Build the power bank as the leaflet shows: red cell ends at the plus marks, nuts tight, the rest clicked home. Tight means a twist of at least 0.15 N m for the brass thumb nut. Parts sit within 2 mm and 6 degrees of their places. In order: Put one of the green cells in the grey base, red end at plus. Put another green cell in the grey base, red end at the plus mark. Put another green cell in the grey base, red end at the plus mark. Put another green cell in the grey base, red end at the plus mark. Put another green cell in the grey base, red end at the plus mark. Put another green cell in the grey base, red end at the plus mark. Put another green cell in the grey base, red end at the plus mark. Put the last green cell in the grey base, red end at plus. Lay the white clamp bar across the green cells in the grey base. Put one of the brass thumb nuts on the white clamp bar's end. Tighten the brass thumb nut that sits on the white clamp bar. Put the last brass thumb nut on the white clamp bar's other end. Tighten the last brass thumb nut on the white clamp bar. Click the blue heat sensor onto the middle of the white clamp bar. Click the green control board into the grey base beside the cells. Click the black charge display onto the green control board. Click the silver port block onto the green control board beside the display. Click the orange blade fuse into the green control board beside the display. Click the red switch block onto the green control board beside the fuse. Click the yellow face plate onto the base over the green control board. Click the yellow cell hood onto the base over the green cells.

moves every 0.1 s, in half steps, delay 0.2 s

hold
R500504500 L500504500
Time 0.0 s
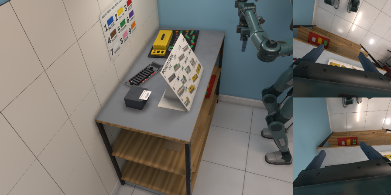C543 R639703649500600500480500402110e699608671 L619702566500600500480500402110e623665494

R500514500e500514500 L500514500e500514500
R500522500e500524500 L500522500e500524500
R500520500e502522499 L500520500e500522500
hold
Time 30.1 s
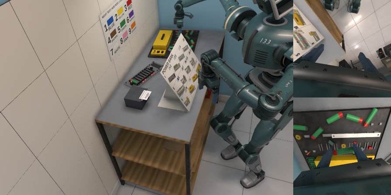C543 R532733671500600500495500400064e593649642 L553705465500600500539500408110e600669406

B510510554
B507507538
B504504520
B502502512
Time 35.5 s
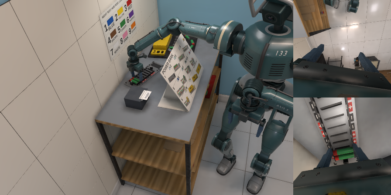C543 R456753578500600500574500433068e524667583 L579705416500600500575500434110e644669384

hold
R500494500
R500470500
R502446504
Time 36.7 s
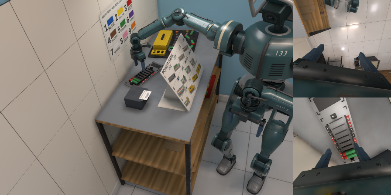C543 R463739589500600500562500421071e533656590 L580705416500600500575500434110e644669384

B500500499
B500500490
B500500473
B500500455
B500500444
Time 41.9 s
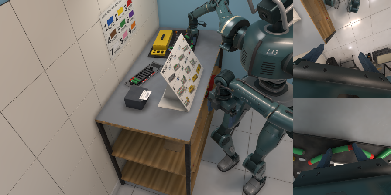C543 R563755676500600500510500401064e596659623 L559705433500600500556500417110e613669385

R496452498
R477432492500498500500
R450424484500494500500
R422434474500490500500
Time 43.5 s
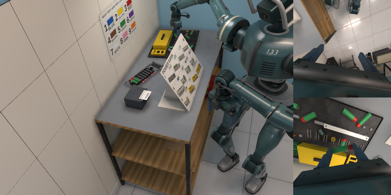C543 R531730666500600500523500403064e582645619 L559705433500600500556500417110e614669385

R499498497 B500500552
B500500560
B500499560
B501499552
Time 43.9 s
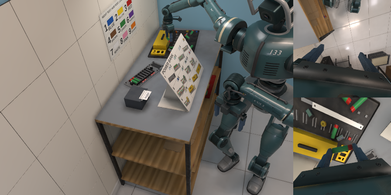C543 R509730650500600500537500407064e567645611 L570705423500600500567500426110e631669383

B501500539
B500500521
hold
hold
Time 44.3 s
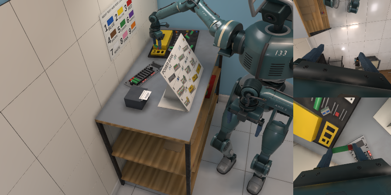C543 R493730633500600501548501412064e554645602 L580705416500600500575500434110e645669384

hold
hold
hold
hold
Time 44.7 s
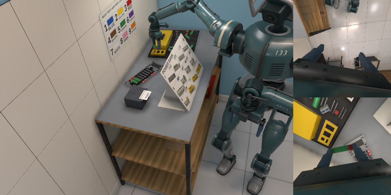C543 R493730634500600500547500412064e555645602 L580705416500600500575500434110e645669384

R486500479500498500500
R471498453500496500500
R455500428500494500500
R444502411500492500500
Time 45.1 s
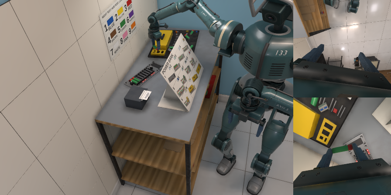C543 R490730629500600500549500413064e553644601 L580705416500600500575500434110e645669384

R435504399500490500500
R430506392498488499500
R430506392498488499500
R430510392500484500500
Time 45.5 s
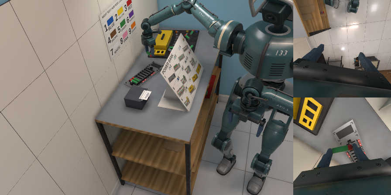C543 R477730609500600500555500416064e545645597 L580705416500600500575500434110e645669384

R431516395499478502500
R435524402499472502500
R449546426500472500500
R470564458500480500500
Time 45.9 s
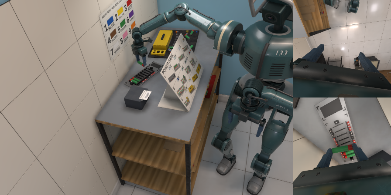C543 R462734586500600500567500426064e533654591 L580705416500600500575500434110e645669384

R485564483499488502500
R495552496
R500530500
hold
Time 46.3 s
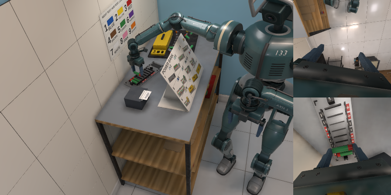C543 R458746581500600500575500433064e527662586 L580705416500600500575500434110e645669384

hold
hold
R500506500
R500512500
R500512500
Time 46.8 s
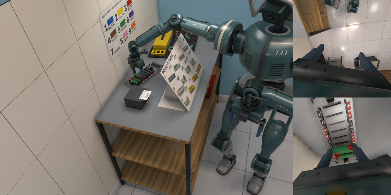C543 R458748581500600500574500433064e527662586 L580705416500600500575500434110e645669384

R498506499
R498504499
R500504500
R500504500
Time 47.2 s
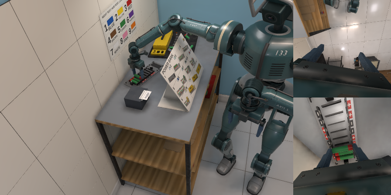C543 R458750580500600500574500433064e526663585 L580705416500600500575500434110e645669384

R500504500
hold
R500502500
hold
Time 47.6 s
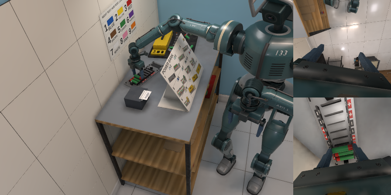C543 R458751580500600500574500433064e526663585 L580705416500600500575500434110e645669384

hold
R500506500
R500510500
R500512500
R500508500
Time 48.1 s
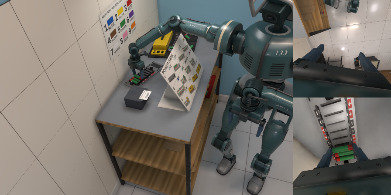C543 R458752580500600500574500433064e526664585 L580705416500600500575500434110e645669384

hold
R500500500500500500514
R500500500500500500507
hold
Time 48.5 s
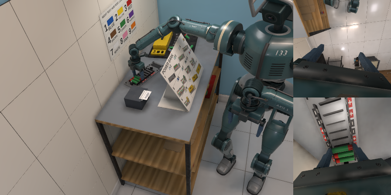C543 R458753580500600500574500433065e525665584 L580705416500600500575500434110e645669384

hold
R500496500
R500478500
R502456501500504500500
R505434509500518500500
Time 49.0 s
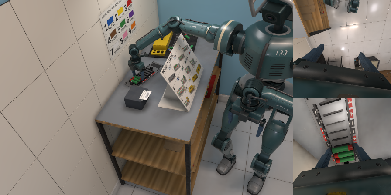C543 R458752580500600500574500433071e526664585 L580705416500600500575500434110e645669384

R508422519500534500500
R511430534500558500500
R516446544500574500505
R516460544500574500500
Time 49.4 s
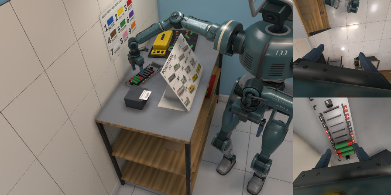C543 R459738583499600500561500421071e531656589 L580705416500600500575500434110e645669384

R515466538500566500500
R511476527498552499497
R508482522498540499500
R504490514500522500500
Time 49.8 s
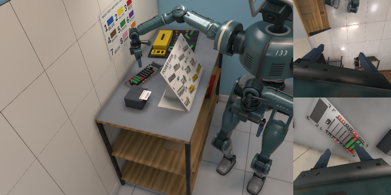C543 R462730592499600500514500401076e534651591 L580705416500600500575500434110e645669384

hold
hold
hold
hold
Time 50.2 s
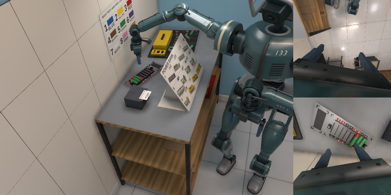C543 R463728594500600500500500400073e535650592 L580705416500600500575500434110e645669384

hold
B502501495
B509504482
B518509463
B525513448
B529514440
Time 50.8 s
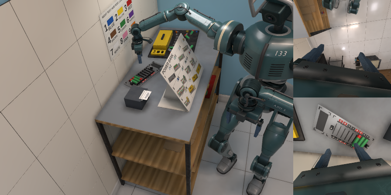C543 R467728600500600500495500400073e539650593 L574705416500600500572500430110e637669380

B530514439
B526512446
B519509460
B510505479
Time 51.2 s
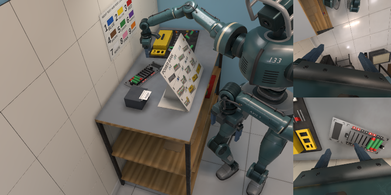C543 R482728614500600500478500402073e551650595 L555705414500600500558500419110e611669368

hold
hold
hold
hold
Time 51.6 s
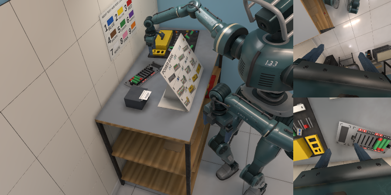C543 R486728617500600500474500403073e554650596 L551705415500600500555500417110e605669366

hold
R522500514500520500500
R547500532500544500500
R573500547500570500500
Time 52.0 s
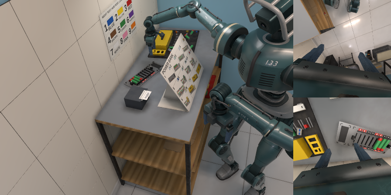C543 R487728618500600500469500405073e555649596 L551705415500600500555500417110e606669367

R592502558500588500500
R602506560499596502500
R609510559500602500500
R611516555500604500500
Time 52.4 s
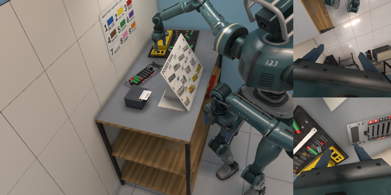C543 R506729630500600500420500439073e565641597 L551705415500600500555500417110e605669367

R614522550500604500500
R612532538500602500500
R612542528500602500500
R603546519500592500500e547506508
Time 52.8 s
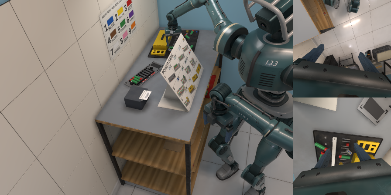C543 R530734640500600500401500512073e575636598 L551705415500600500555500417110e605669367

R592546514500580500500e548514510
R567544507500556500500e534518508
R542538503500536500500e523520508
R517522501500516500500e515516506
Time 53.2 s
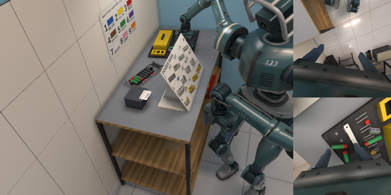C543 R549744643500600500424500565073e584639599 L551705415500600500555500417110e605669367

R505506502
hold
hold
hold
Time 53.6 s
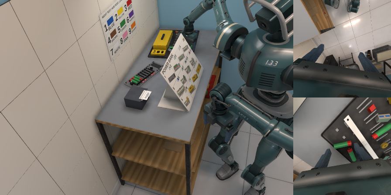C543 R551747643500600500429500570073e586641600 L551705415500600500555500417110e605669367

hold
R501510503
R502520505
R500528504
R499528502
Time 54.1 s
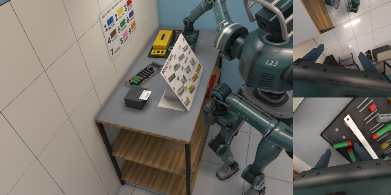C543 R551748644500600500429500570073e586641600 L551705415500600500555500417110e605669367

R500522500
R500514500
R500510500
R500508500
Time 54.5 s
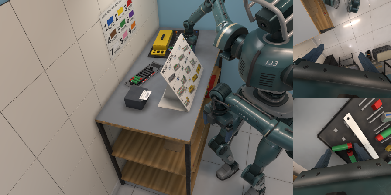C543 R551754644500600500429500570073e584646602 L551705415500600500555500417110e605669367

hold
hold
hold
R500500500500500500485
hold
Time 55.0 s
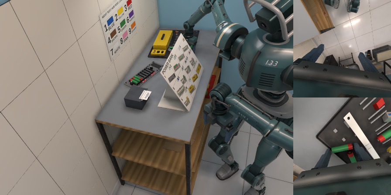C543 R551755644500600500429500570073e584646602 L551705415500600500555500417110e605669367

hold
hold
R500486500
R500462500
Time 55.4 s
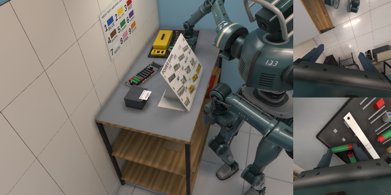C543 R551755644500600500429500570064e584647602 L551705415500600500555500417110e605669367

R484440502500488500500
R455430502500464500500
R430440504500444500500
R418462508500436500500
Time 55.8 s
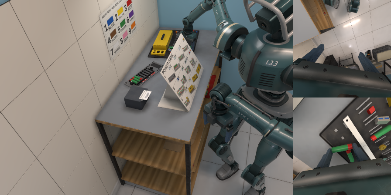C543 R547744644500600500421500561064e585641600 L551705415500600500555500417110e605669367

R421482507500438500500
R434492506500448500500
R459496504500466500500
R482498501500484500500
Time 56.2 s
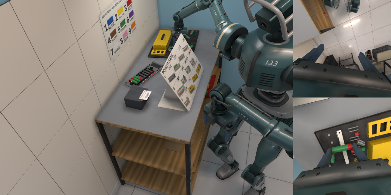C543 R531738646500600500402500521064e578645601 L551705415500600500555500417110e605669367

hold
hold
B499499501
B492496510
B479489525
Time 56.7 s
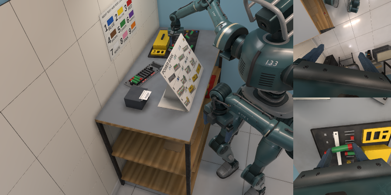C543 R529738646500600500401500514064e577646601 L551705415500600500555500417110e606669367

B466481542
B456475554
B452473560
B454474557
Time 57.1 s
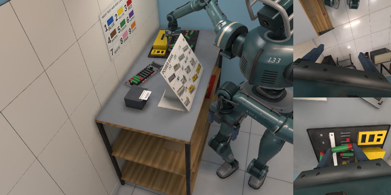C543 R520738647500600500400500505064e571646608 L563705418500600500563500422110e625669378

B460477549
B471483536
B486492519
hold
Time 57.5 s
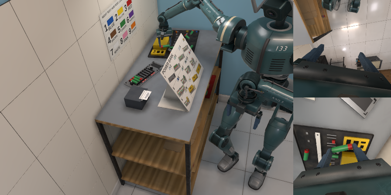C543 R505738647500600500401500490064e562646616 L584705429500600500574500433110e650669397

hold
hold
hold
hold
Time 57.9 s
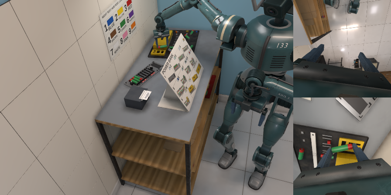C543 R503738646500600500401500488064e562646616 L586705429500600500575500434110e651669397

hold
R487496481500480500500
R471494463500456500500
R454492439501430498500
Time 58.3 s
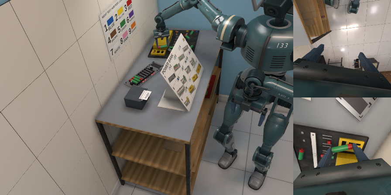C543 R503738646500600500401500486064e562646616 L586705429500600500575500434110e651669397

R442492422500412500500
R436492414500402500500
R435492411500400500500
R433494407500396500500
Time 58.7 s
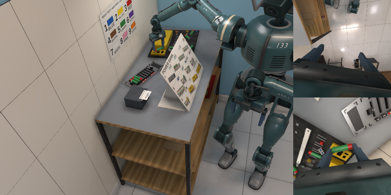C543 R493736632500600500423500437064e557648614 L586705430500600500575500434110e651669397

R433494405500396500500
R433496402500396500500
R436500401500398500500
R438504398500398500500
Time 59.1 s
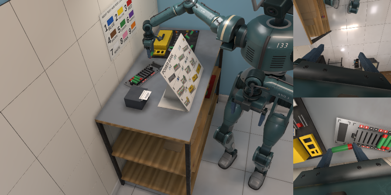C543 R478734613500600500489500401064e547653610 L586705430500600500575500434110e651669397

R441512398500402500500
R450530413500416500500
R462548436500438500500
R481556466502466501500
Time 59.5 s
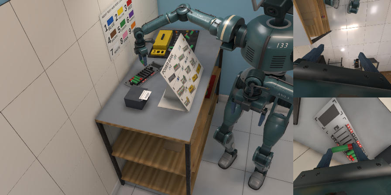C543 R465736591500600500558500419064e535661602 L586705430500600500575500434110e651669397

R495554491
R502532501
hold
R500500500
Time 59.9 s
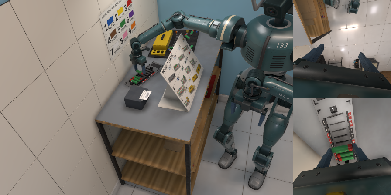C543 R462747585500600500574500433064e531666597 L586705430500600500575500434110e651669397

hold
hold
R498506496
R496510492498500499500
R498508493
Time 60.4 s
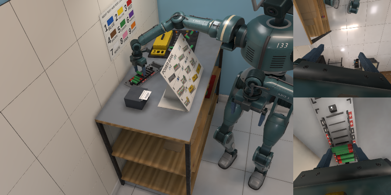C543 R462748585500600500574500433064e531666597 L586705430500600500575500434110e651669397

hold
R500500500
hold
hold
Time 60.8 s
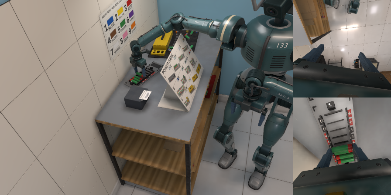C543 R461749584500600500574499433064e530667596 L586705430500600500575500434110e651669397

hold
R500500500
R500502500
R500504500
R500506500
R500506500
R500504500
